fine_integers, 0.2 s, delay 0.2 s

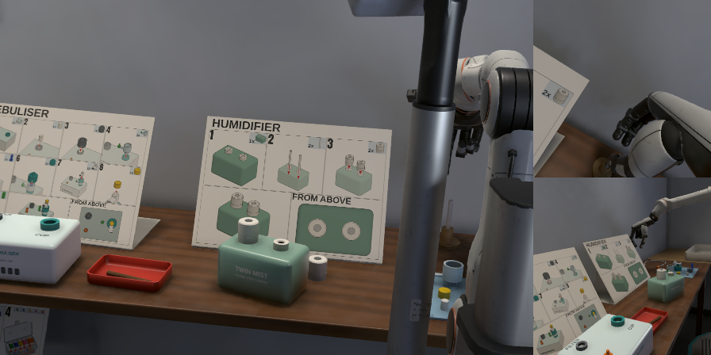R 660 -46 182, 11 3 -99, 98 -19 10, 24, tips 21 44 177, 34 89 178, 9 90 178, -14 57 94, -31 55 85. Camera -992 379 688, 95 -2 -31, -1 -100 5
66044,-4600,18230,23841,19638,1645,2426,2114,4383,17701,3361,8926,17833,901,8953,17797,-1399,5710,9355,-3062,5517,8490

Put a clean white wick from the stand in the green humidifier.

68540,-8208,15340,23482,19651,1041,2423,2107,4301,17701,3363,8922,17835,903,8948,17801,-1404,5702,9359,-3035,5520,8494
